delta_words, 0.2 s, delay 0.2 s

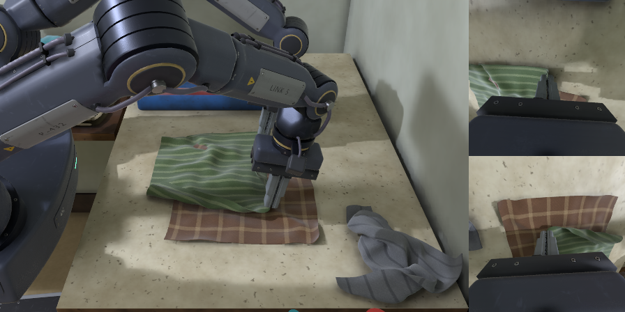R 67 570 650, -20 98 0, -98 -20 -3, 2. L 67 588 900, -20 98 1, 98 20 1, 3. Base. Camera 611, 0 59 81, 100 0 0

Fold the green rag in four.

R right 0 open 1 L right 0 tipaway 0 open 27
